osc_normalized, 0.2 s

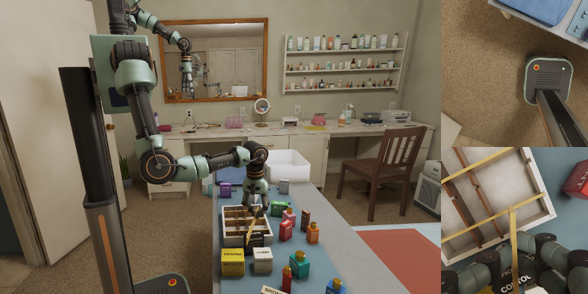R 421 -362 140, 5 1 -100, 74 -67 3, 0, tips 0 -8 144, 12 7 146, -12 6 146. L 374 322 542, 0 0 -100, 0 -100 0, 126, tips 0 75 145, 12 -74 147, -12 -74 147. Base. Camera 35 -1016 633, 35 89 -30, 93 -37 -3

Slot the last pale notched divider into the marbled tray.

[0.082, 0.081, -0.005, 0.001, -0.011, -0.363, 0.99, 0.000, 0.000, 0.000, 0.000, 0.000, 0.000, 0.000, 0.000, 0.000, 0.000, 0.002, 0.000, 0.000, 0.000, 0.000, -1.00, 0.000, 0.000, 0.000, 0.000, 0.000, 0.000, 0.000, 0.000, 0.000, 0.000, 0.000, 0.000]
